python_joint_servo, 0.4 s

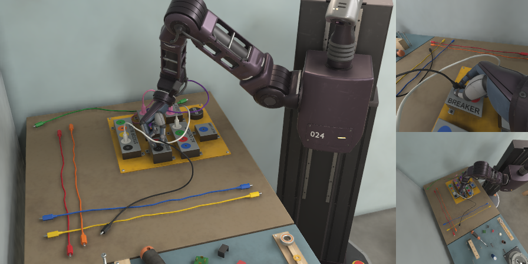R joints 158 38 84 131 -87 -71 -102, 182 -459 53, 51 41 -76, 50 -86 -13, 1, tips 14 30 105, 13 48 105, 6 38 53, -9 36 47, -18 35 43. Torso joints 502. Base. Camera 1254 -65 829, -81 -21 -55, -24 97 -1
arm.servo_j([2.760, 0.670, 1.465, 2.291, -1.512, -1.237, -1.773])
arm.gripper.move(0.001)
arm.move_thumb(0.014, 0.030, 0.105)
arm.move_index(0.013, 0.048, 0.105)
arm.move_middle(0.006, 0.038, 0.053)
arm.move_ring(-0.009, 0.036, 0.047)
arm.move_little(-0.018, 0.035, 0.043)
torso.move(0.502)
base.move(0.000, 0.000, 0.000)

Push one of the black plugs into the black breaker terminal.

arm.servo_j([2.763, 0.658, 1.450, 2.305, -1.523, -1.245, -1.774])
arm.gripper.move(0.000)
arm.move_thumb(0.015, 0.055, 0.094)
arm.move_index(0.018, 0.024, 0.093)
